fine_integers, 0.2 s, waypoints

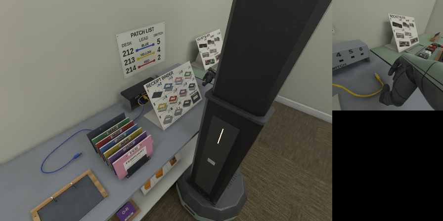R 297 413 850, -25 47 -85, 86 52 3, 19, tips 22 30 129, 23 83 131, 8 52 90, -13 48 80. Base. Camera -701 -147 1552, 53 52 -67, 70 -72 0
29747,41265,85045,-12879,-23041,-4137,1873,2225,2965,12856,2265,8266,13058,776,5229,8963,-1337,4844,7956,0,0,0

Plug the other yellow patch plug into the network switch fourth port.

29708,42716,84322,-12871,-23051,-4121,1938,2203,2914,12833,2265,8066,13008,777,5232,8975,-1335,4844,7966,6,0,0
